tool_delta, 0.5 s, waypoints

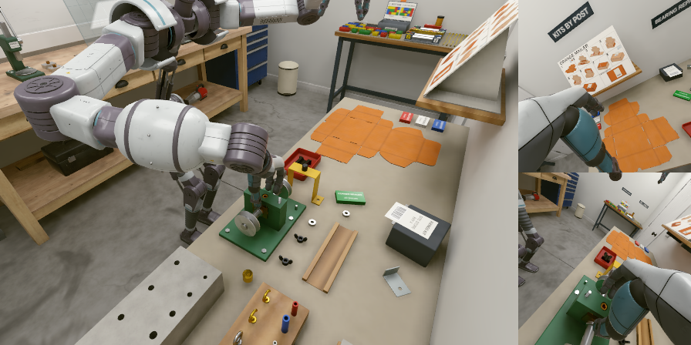R 19 544 582, -1 100 -1, 55 1 84, 54, tips 22 21 153, 34 95 154, 9 95 155. L 293 194 1154, 0 100 0, -91 0 42, 119, tips 22 14 152, 30 -130 154, 6 -130 154. Base. Camera 656, 0 63 78, 100 0 0

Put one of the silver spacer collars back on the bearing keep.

R500500462500500500499t500500500i500500500 L500500500 B500500500
